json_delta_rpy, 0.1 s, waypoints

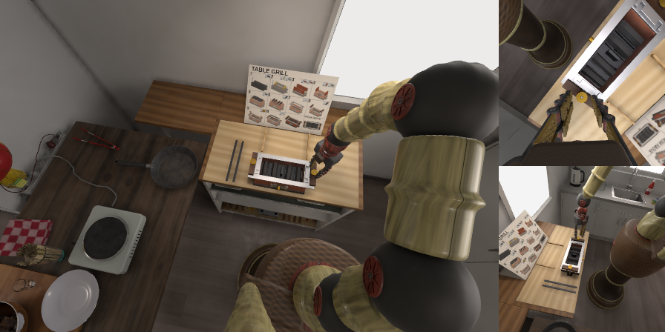R 488 86 169, -1 1 -100, 62 79 0, 40. Base. Camera 33 214 1045, 38 15 -91, 36 -93 0

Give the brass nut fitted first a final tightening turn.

{"arm": {"position": {"x": 0.4, "y": -0.4, "z": -24.4}, "rotation": {"roll": -0.2, "pitch": -0.1, "yaw": -1.6}}, "base": {"forward": 0.3, "left": 0.5, "turn_left": 0.0}}
